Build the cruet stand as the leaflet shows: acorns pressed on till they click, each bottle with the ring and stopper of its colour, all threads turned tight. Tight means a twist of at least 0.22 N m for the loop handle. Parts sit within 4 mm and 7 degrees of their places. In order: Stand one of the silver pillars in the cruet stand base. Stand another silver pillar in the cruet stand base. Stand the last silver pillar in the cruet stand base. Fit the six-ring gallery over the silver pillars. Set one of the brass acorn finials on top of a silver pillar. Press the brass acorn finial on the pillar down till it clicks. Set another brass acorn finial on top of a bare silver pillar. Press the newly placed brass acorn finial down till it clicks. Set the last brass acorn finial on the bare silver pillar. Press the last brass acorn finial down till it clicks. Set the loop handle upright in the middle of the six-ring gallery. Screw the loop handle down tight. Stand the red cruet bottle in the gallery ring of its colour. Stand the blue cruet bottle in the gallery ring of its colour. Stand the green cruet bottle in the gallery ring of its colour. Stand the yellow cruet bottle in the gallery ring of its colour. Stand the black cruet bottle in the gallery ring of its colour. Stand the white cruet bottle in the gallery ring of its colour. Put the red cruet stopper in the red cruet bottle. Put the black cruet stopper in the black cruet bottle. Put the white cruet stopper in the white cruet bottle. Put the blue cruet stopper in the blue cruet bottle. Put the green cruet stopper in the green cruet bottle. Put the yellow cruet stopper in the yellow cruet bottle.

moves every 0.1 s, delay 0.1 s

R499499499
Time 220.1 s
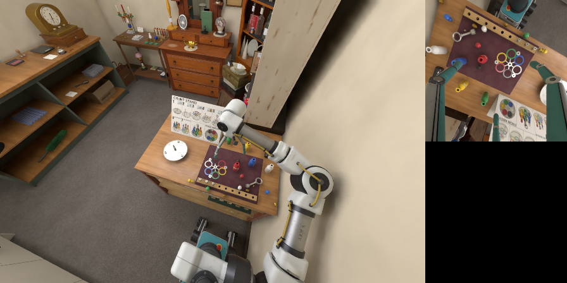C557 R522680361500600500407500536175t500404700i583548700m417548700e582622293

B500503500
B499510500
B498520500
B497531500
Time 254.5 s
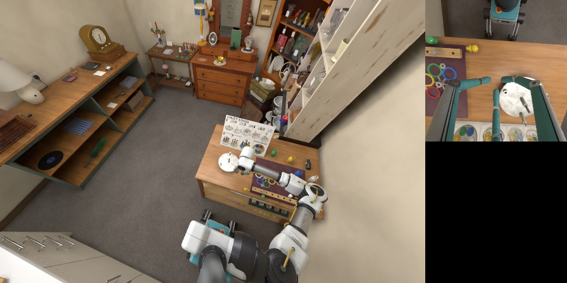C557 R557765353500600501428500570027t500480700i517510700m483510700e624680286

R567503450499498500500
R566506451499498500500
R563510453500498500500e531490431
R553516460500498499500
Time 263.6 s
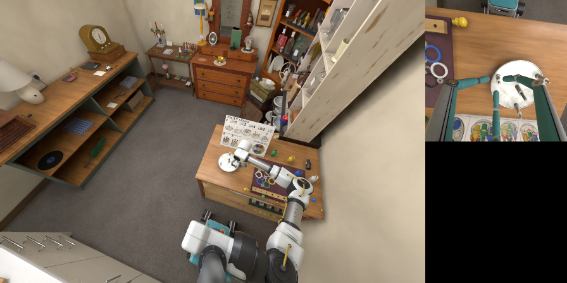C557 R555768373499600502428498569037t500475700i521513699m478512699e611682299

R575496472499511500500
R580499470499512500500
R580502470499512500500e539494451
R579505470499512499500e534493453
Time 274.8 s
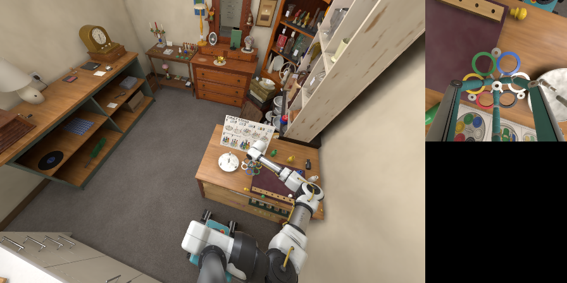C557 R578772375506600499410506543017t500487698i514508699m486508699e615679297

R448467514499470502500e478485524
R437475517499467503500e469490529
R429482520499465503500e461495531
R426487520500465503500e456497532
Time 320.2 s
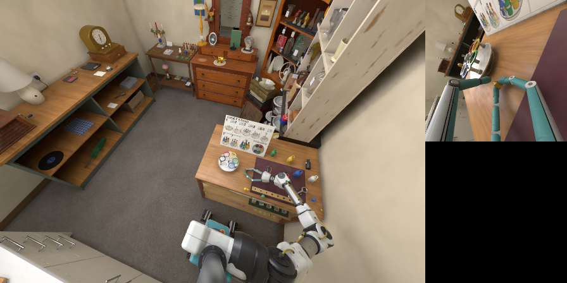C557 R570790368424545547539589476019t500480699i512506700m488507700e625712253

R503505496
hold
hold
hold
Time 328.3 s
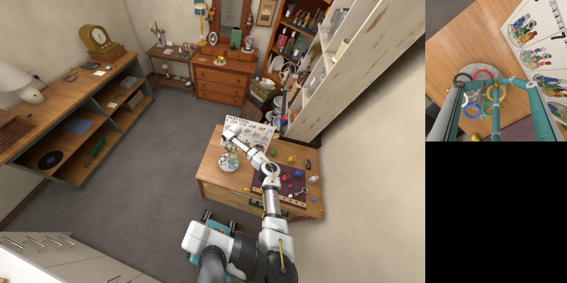C557 R537770406500600501599500514010t500491699i510506699m489507699e571679321

R499505499
hold
hold
hold
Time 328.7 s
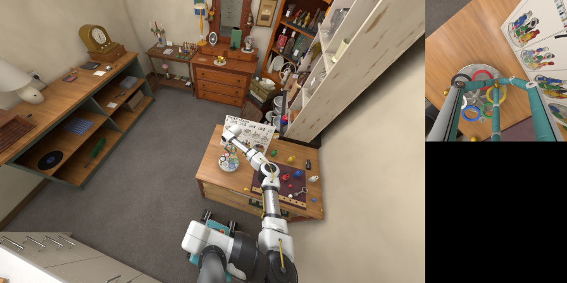C557 R537772406500600501599500514010t500491699i510506699m489507699e571680320

hold
Rt500507498i489494496m511494496
Rt500499500i500500501m500500501
Ri501500500m499500500
Rt500499500i501501500m499500500
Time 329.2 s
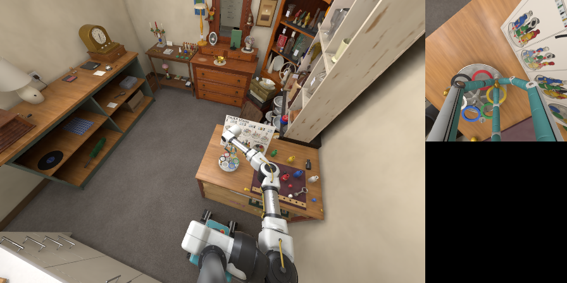C557 R537772406500600501599500514013t500489699i511507700m488507700e571680320

Rt500498500i501501499m499501499
Ri502501499m498501499
Rt500493500i505503500m495503500
Rt500493500i504502500m496502500
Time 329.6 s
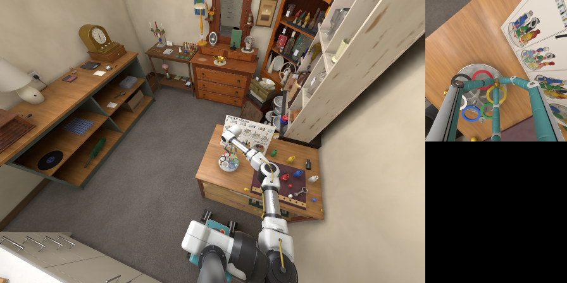C557 R537772406500600501599500514017t500487699i514508699m486509699e571680320

Rm498501500
Ri501500500
R499497499
R500492499499500500500
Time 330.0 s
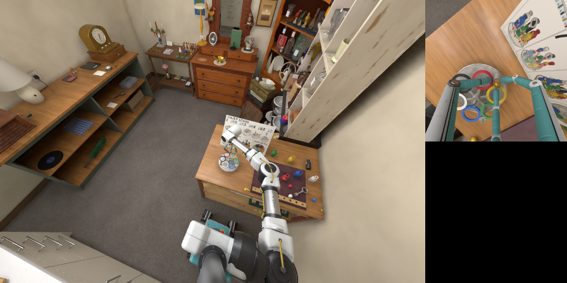C557 R537772406500600501599500514027t500481699i517510699m483510699e571680320

R500488499
R501486499
R500489499
hold
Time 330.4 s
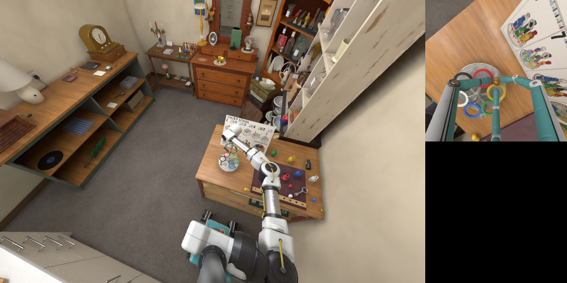C557 R538768406500600500599500514027t500481699i517510699m483510699e571678321

R499496499
R499498499
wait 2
Rt500504500i497498500m504498500
hold
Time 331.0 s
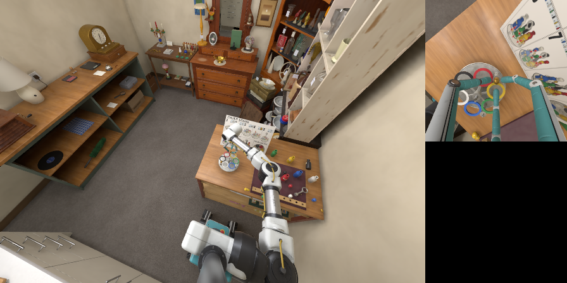C557 R538768406500600500599500514025t500482699i516510699m484510699e572678321

Rt500504500i497498500m504498500
Rt500504500i497498500m504497500
Rt500504500i497498500
Rt500504500i497498500m504498500
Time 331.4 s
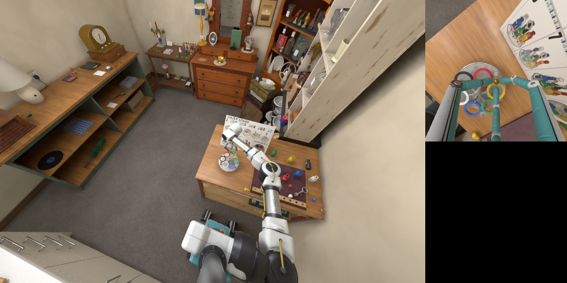C557 R538768406500600500599500514013t500488699i512507699m489506699e572678321

Rt500504500i497498500m504498500
Rt500504500i497498500m504498500
Rt500504500i497498500m504498500
Rt500504500i497498500m504498500
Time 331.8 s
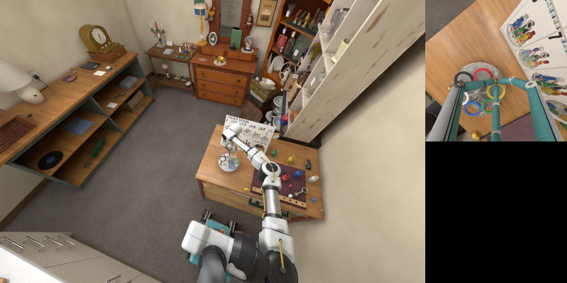C557 R538768406500600500599500514005t500492699i509505699m493504699e572678321

Rt500504500i497498500m504498500
Rt500504500i497498500m503497500
R499501499i496498500
R499506499i496498500
R499511499t500504499i496498499m505496498
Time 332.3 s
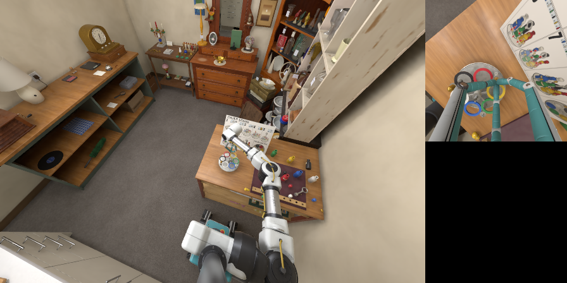C557 R538768406500600500599500514000t500496700i506503700m495503700e571678321

R499513499t500508497i491495496m511494496
R498516499m511494496
R498519499
R498520499
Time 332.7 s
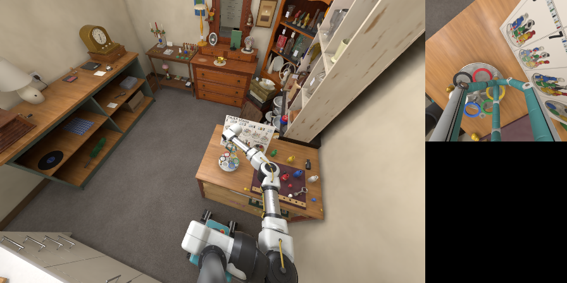C556 R538769407500600501599500514000t500496699i506503699m495503699e570679323

hold
hold
hold
R499511498t500505498i493496497m509495497e501501500
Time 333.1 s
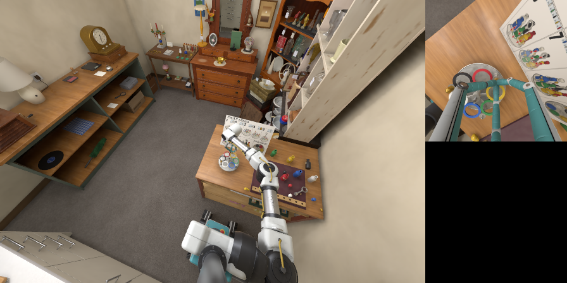C556 R538769409500600501599499514000t500496699i506504699m495503699e569679324

R499504498t500494499i502501499m499500499
R499498498t500483501i512507501m487507501
R499492498t500480501i516509501m483510501
R503485495500499500500t500486501i514508501m485509501
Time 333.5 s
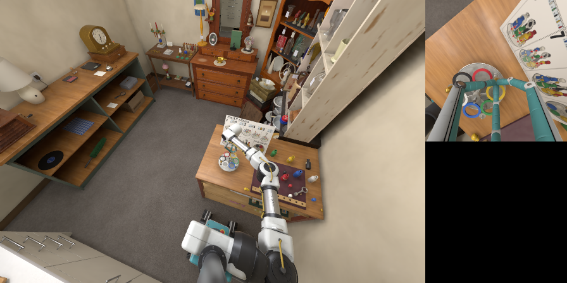C557 R538770406500600500599500514017t500484699i512507699m488507699e570678321

R511482489500497499500i506503500m494504500
R528487478499493498500
R545493467498490497500e555493483
R558498458497487496500e564493475
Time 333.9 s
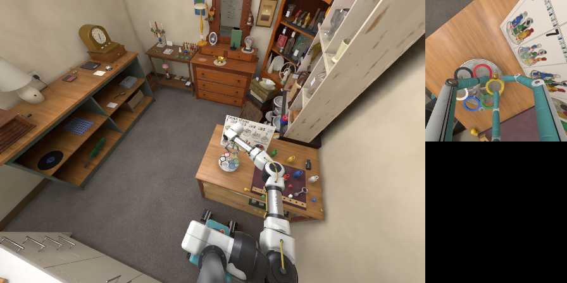C557 R544765402502600500598498519037t500475700i522512699m478513699e583676318

R563501453497484496500e565493470
R564503451497483495500e561494467
R564504451496482495500e556494465
R563504452495481495500e550494464
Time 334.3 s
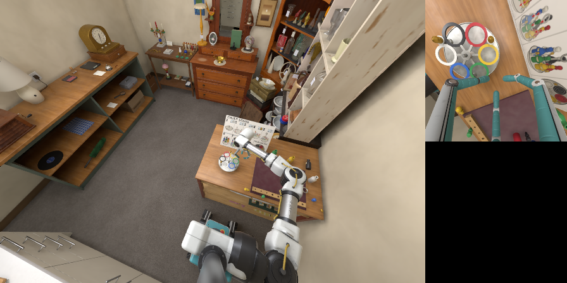C557 R565766387507600498593494536037t500475700i522512699m478513699e604673307

R563505452495480495500e547494462
R564505453494480494500e542495462
R564505452494480494500e540494460
R564505452493479494500e536493461
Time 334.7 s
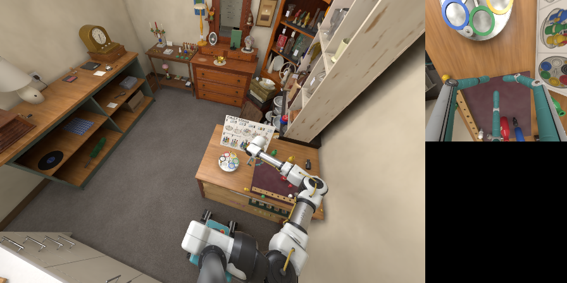C557 R586767371514599495582491557037t500475700i522512699m478513699e619671294

R564505452493479495500
R564506452493479495500
R564506453492479495500
R564506452492479495500e526494457
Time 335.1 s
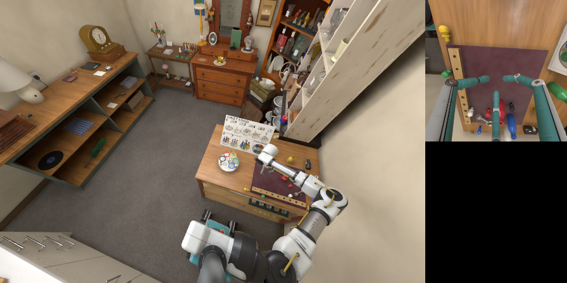C557 R609769356521597492565492575037t500475700i522512699m478513699e631669280

R564506453491478495500e523493458
R564505453491479495500e521493457
R563506452491479495500e519496456
R564506453491480495500e517495456
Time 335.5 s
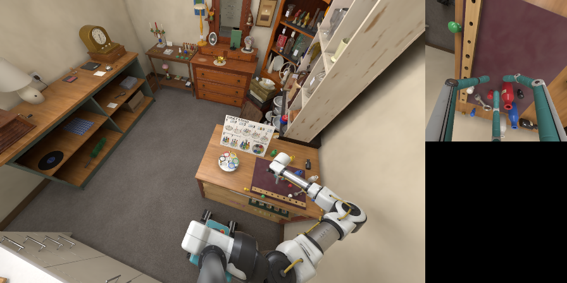C557 R634772338530595489542498591037t500475700i522512699m478513699e638666266

R564506453490480495500
R564506453490481496500
R564506452490481496500
R564506452490482496500e508498461
